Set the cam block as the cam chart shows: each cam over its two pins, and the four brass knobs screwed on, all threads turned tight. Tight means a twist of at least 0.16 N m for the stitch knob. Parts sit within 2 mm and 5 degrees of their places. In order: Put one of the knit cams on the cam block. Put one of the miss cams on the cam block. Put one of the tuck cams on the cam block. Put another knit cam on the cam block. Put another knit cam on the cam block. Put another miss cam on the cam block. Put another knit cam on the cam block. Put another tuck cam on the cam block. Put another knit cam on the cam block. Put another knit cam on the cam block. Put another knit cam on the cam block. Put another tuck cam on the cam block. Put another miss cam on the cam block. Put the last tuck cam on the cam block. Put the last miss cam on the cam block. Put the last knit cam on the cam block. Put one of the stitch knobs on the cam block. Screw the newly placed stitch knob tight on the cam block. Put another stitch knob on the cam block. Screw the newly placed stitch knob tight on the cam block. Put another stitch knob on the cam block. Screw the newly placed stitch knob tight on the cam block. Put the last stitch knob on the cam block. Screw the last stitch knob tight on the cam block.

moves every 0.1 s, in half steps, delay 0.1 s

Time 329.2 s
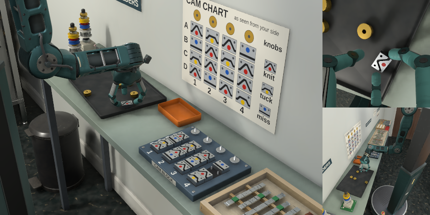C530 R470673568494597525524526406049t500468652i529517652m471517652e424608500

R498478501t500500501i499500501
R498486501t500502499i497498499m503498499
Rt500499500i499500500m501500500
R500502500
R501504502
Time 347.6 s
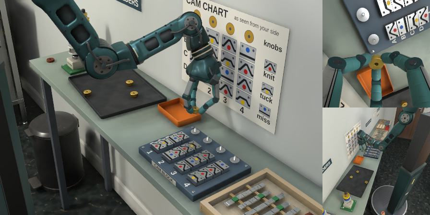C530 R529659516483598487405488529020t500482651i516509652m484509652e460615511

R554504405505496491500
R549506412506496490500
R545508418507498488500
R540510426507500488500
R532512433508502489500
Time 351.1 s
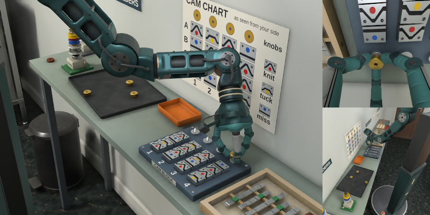C530 R547669482515599498528497596020t500482651i515509651m484509652e478604500

R500500500517610490500i485489491m518488489
R500500500519610493500i485489491m518488489
R500500500522612494500i485489491m518488489
R502500499522610496500i484489491m518488488
R502500499522608496500i484489491m518488488
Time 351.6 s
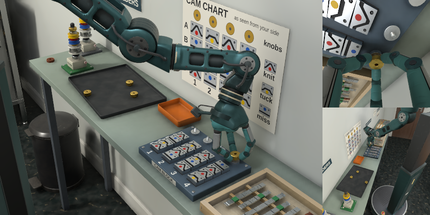C530 R547669482519598497595482525020t500483651i516509652m484510652e490591494

R502500499522610496500i484489491m518488489
R502500499522610496500i483489490m518488489
R502500499522610496500i483488489m518488489
R501500497522610496500i482488489m518488489
R501500497522610496500t500512495i482488489m517488489
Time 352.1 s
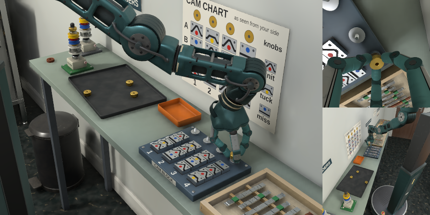C530 R547669482519598497569485429020t500483651i516509652m484509652e486594485

R501500497521610499500i482488489m517489490
R502500499521610501500i482488489m516489491
R502500499518610505500i482488489m516489491
R502500499517612507500t500513494i482488489m516489491
R502500499516612510500i483488489m516489491
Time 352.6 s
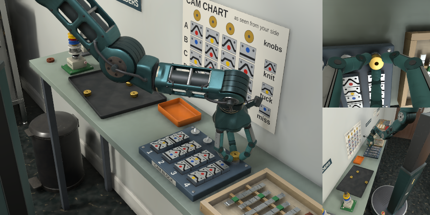C530 R548669482513599497486499401020t500482652i516509652m485509651e474605485

R502500499511612510500i483488489m516489491
R500500500510612511500i483488489m516489491
R500500500507612510500i484489490m516489491
R500502500503610507500i484489490m516489491
R500500500502602504500i484489490m516489490
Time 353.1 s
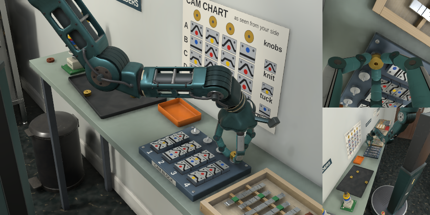C530 R548669481501600500407501462020t500482652i515509652m484509652e466612490

R500500500500566500500i484489490m516489490
R500500500500526500500i484489490m516489490
Ri484489490m516489490
Ri484489490m516489490
Rt500511495i487491493m513491493
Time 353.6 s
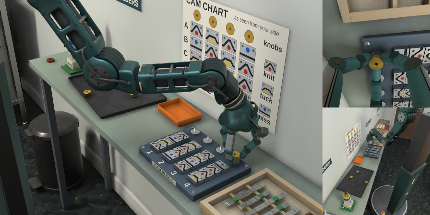C530 R548669481500600501400500501020t500482652i515509652m484509652e465612493

R500498500498498501500t500504498i495496497m505496497
R500498500500492500500t500499500i501500500m499500500
R500496500500474500500t500499500
R497494499499452498500t500498500i501501500m499501500
R497494499498422496500t500498500i501501500m498501500
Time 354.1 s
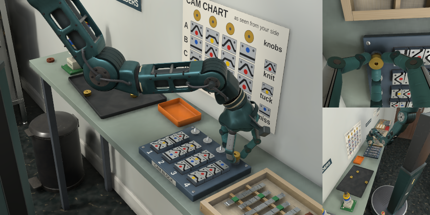C530 R548669481500600500402500482024t500479652i517510652m482510652e465612491

R497496499497398493500t500496500i503502500m497502500
R500498500495386489500
R500500500492384488500
R500500500489384487500i502501500m498501500
R500500500485386487500t500499500i502501500
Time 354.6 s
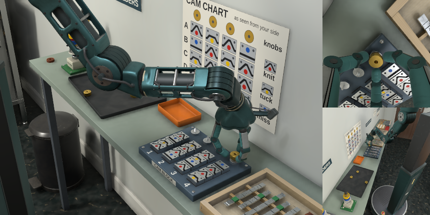C530 R547668481509600498454502411031t500475652i520512652m479512652e472607485

R500500500482386491500
R500500500481384493500
R500500500480386496500
R500500500479386499500
R501498502477386502500
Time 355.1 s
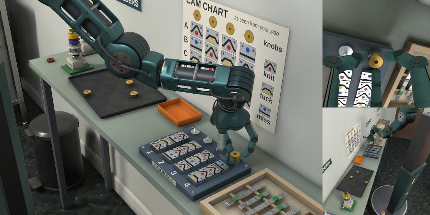C530 R547669481520598497562485423034t500475652i522513652m478513652e484596485

R501498502477386502500
R501498502478386504500
R501500502478386504500
R501498502477388502500
R498500501477388502500
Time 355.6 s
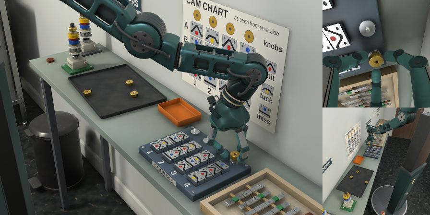C530 R548668481520598498596481519034t500475652i522513652m478513652e489592493

R500500500476388505500
R500500500477386507500
R501500502479386508500
R500500500481386511500
R500500500485386514500
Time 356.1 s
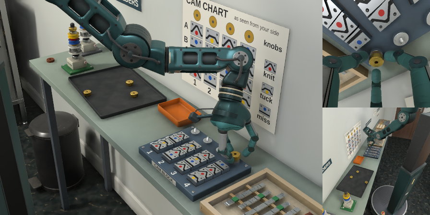C530 R548668482515599499530497595034t500475652i522513652m478513652e479603500

R500500500487386515500
R500502500489384514500
R499504498493386514500
R499506498497386512500
R501506497497392508500
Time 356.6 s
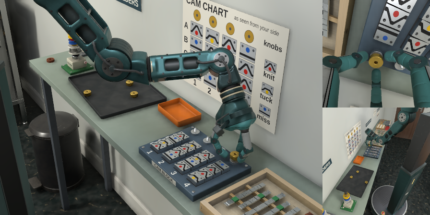C530 R547669482502600501432501573034t500475652i522513652m478513652e468611498

R501504497497426504500
hold
R500500500500494500500
hold
hold
